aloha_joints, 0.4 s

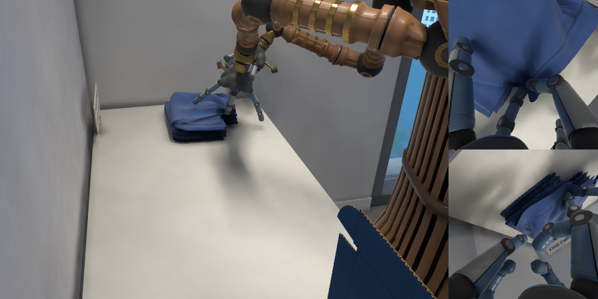R joints 105 48 -82 115 72 -74 -28, 593 -527 119, 59 32 -74, 65 35 67, 15, tips 0 0 179, 34 0 132, 0 34 132, -34 0 132. L joints -22 99 -125 76 -87 56 9, 597 -339 68, 24 -7 -97, 1 -100 7, 0, tips 0 20 177, 131 0 170, 1 1 176, -132 0 168. Torso joints 298. Base. Camera 482 1159 740, 7 -87 -49, -100 -9 1
[-0.379, 1.734, -2.188, 1.325, -1.514, 0.975, 0.161, 0.00, 0.000, 0.020, 0.177, 0.131, 0.000, 0.170, 0.001, 0.001, 0.176, -0.132, 0.000, 0.168, 1.835, 0.845, -1.439, 2.009, 1.261, -1.296, -0.482, 0.08, 0.000, 0.000, 0.179, 0.034, 0.000, 0.132, 0.000, 0.034, 0.132, -0.034, 0.000, 0.132, 0.298, 0.000, 0.000, 0.000]

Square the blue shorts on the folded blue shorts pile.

[-0.311, 1.761, -2.169, 1.406, -1.531, 0.878, 0.196, 0.00, 0.000, -0.005, 0.161, 0.129, 0.000, 0.171, 0.000, 0.036, 0.145, -0.118, 0.000, 0.176, 1.836, 0.845, -1.439, 2.010, 1.261, -1.296, -0.482, 0.08, 0.000, 0.000, 0.178, 0.034, 0.000, 0.132, 0.000, 0.035, 0.132, -0.034, 0.000, 0.132, 0.298, 0.000, 0.000, 0.000]
